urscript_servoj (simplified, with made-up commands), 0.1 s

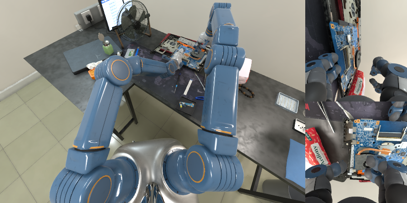R joints 9 60 -23 29 -2 79 -68, 641 -407 868, 10 -9 -99, 67 74 0, 35, tips 0 -30 108, 15 28 109, -15 28 109. L joints -18 75 21 74 6 -29 135, 645 -269 827, 75 -60 -28, 22 -18 96, 69, tips 0 47 116, 15 -46 117, -15 -45 117. Torso joints 25. Camera 47 -9 1343, 50 -6 -87, -13 -99 0
right: servoj([0.1599, 1.0398, -0.4081, 0.5100, -0.0276, 1.3747, -1.1830])
right: rq_move(177)
right: set_thumb([0.000, -0.030, 0.108])
right: set_index([0.015, 0.028, 0.109])
right: set_middle([-0.015, 0.028, 0.109])
left: servoj([-0.3159, 1.3091, 0.3709, 1.2922, 0.0970, -0.5035, 2.3631])
left: rq_move(101)
left: set_thumb([0.000, 0.047, 0.116])
left: set_index([0.015, -0.046, 0.117])
left: set_middle([-0.015, -0.045, 0.117])
set_torso([0.025])

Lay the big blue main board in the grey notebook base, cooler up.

right: servoj([0.1601, 1.0403, -0.4080, 0.5090, -0.0275, 1.3753, -1.1830])
left: servoj([-0.3179, 1.3206, 0.3728, 1.2617, 0.0942, -0.4814, 2.3605])
left: set_index([0.015, -0.045, 0.118])
left: set_middle([-0.015, -0.045, 0.116])
